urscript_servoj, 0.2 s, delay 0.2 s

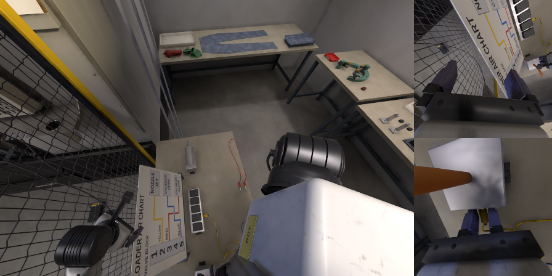R joints -14 -8 -69 60 -26 -45 50, 45 167 54, 17 28 -95, 53 -84 -15, 21. L joints 42 24 -52 118 50 -108 150, 434 68 466, 11 -15 -98, -98 14 -13, 94. Torso joints 712. Base. Camera 186 -61 1024, 19 -46 -87, -92 -39 0
servoj([-0.2453, -0.1401, -1.2036, 1.0423, -0.4501, -0.7917, 0.8787]) # right
rq_move(198) # right
servoj([0.7247, 0.4132, -0.9063, 2.0609, 0.8805, -1.8845, 2.6179]) # left
rq_move(0) # left
set_torso([0.712])
set_base([0.000, 0.000, 0.0000])

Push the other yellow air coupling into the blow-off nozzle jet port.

servoj([-0.2718, -0.1163, -1.2065, 1.0704, -0.4723, -0.7913, 0.8901]) # right
set_base([0.000, 0.000, 0.0002])
